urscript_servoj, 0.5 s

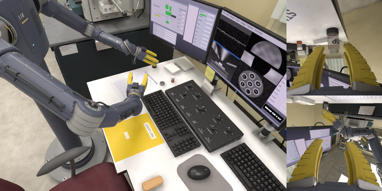R joints 68 33 -115 86 -124 -46 -147, 580 4 899, 17 99 0, -99 17 0, 68. L joints 27 36 -47 94 11 -60 79, 714 297 804, 86 7 -51, -8 100 -1, 56. Camera 565 -848 1616, 3 69 -72, 100 -5 0
servoj([1.1866, 0.5797, -2.0103, 1.4990, -2.1651, -0.8108, -2.5663]) # right
rq_move(98) # right
servoj([0.4751, 0.6304, -0.8127, 1.6493, 0.1839, -1.0449, 1.3717]) # left
rq_move(125) # left

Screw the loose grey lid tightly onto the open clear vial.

rq_move(100) # right
servoj([0.4860, 0.6259, -0.8194, 1.6281, 0.1813, -1.0302, 1.3697]) # left
rq_move(217) # left
